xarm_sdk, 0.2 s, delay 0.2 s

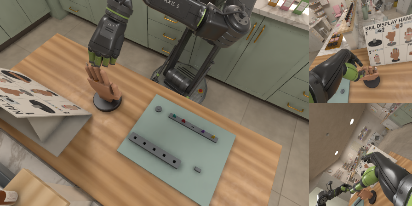R 521 -301 341, 32 93 17, 94 -33 5, 96, tips 15 -12 123, 21 106 124, 4 106 125, -13 107 122, -28 104 102. L 655 84 243, 17 -32 -93, -87 -49 0, 5, tips 15 -32 124, 15 -62 125, 6 -43 74, -10 -40 66, -21 -40 59. Base. Camera 806 458 643, -36 -33 -87, -69 72 1
right.set_servo_cartesian([521.4, -300.9, 340.6, 15.7, -79.5, -125.0])
right.set_gripper_position(850)
right.move_thumb(14.9, -12.0, 123.1)
right.move_index(21.1, 105.6, 124.2)
right.move_middle(3.9, 106.3, 125.3)
right.move_ring(-12.6, 106.7, 121.6)
right.move_little(-28.1, 104.4, 102.2)
left.set_servo_cartesian([655.1, 84.4, 242.6, 179.9, -21.3, -60.8])
left.set_gripper_position(46)
left.move_thumb(14.8, -32.2, 124.1)
left.move_index(15.4, -61.7, 125.3)
left.move_middle(6.1, -43.2, 73.7)
left.move_ring(-9.7, -40.4, 65.7)
left.move_little(-21.2, -39.6, 58.8)
base.move(0.0, 0.0, 0.0)

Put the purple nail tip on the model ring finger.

right.set_servo_cartesian([521.4, -299.6, 341.2, 15.8, -79.6, -125.1])
left.set_servo_cartesian([618.6, 176.7, 222.1, 179.2, -23.2, -62.4])
left.set_gripper_position(45)
left.move_thumb(14.6, -31.8, 124.1)
left.move_index(15.7, -61.1, 124.9)
left.move_middle(5.8, -43.5, 73.9)
left.move_ring(-9.8, -39.8, 66.0)
left.move_little(-21.2, -38.6, 59.8)
base.move(0.0, -0.1, 0.0)
